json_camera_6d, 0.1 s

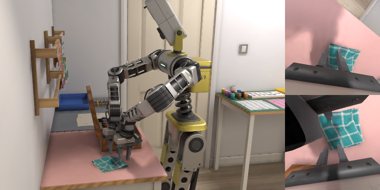R -142 282 1565, -3 99 16, -86 6 -50, 29. L -89 303 1493, -13 94 31, -87 5 -49, 29. Base. Camera 716, 2 -97 -25
{"right": {"position": [-0.142, 0.282, 1.565], "rotation": [0.501, 0.151, -0.852, -0.865, 0.055, -0.499], "gripper": 0.029}, "left": {"position": [-0.089, 0.303, 1.493], "rotation": [0.478, 0.333, -0.813, -0.869, 0.047, -0.492], "gripper": 0.029}, "base": [0.000, 0.000, 0.000]}

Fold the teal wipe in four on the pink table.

{"right": {"position": [-0.141, 0.289, 1.567], "rotation": [0.502, 0.150, -0.852, -0.865, 0.055, -0.499], "gripper": 0.029}, "left": {"position": [-0.087, 0.308, 1.496], "rotation": [0.486, 0.332, -0.808, -0.865, 0.050, -0.500], "gripper": 0.029}, "base": [0.000, 0.000, 0.000]}
